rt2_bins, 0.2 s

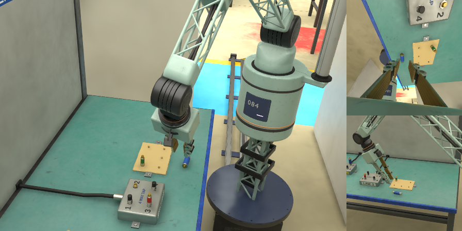R 754 7 995, -48 -19 -86, 22 -97 10, 35. Base. Camera 1625 582 1771, -69 -49 -53, -60 80 5

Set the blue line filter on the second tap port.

0 106 124 116 132 151 143 204 128 128 128
